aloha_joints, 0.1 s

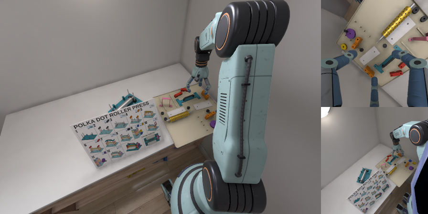R joints 28 31 90 -4 65 -37, 409 -257 187, -24 0 -97, 95 18 -24, 90, tips 0 -53 146, 46 27 147, -46 27 146. Torso joints 290. Base. Head -26 54. Camera 37 178 732, 52 -25 -81, -44 -90 0
[0.495, 0.545, 1.579, -0.068, 1.129, -0.644, 0.64, 0.000, -0.053, 0.146, 0.046, 0.027, 0.147, -0.046, 0.027, 0.146, 0.290, 0.000, 0.000, 0.000, -0.452, 0.948]

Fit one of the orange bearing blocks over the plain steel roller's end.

[0.578, 0.552, 1.668, -0.104, 1.038, -0.663, 0.64, 0.000, -0.053, 0.146, 0.046, 0.027, 0.147, -0.046, 0.027, 0.146, 0.290, 0.000, 0.000, 0.000, -0.452, 0.948]
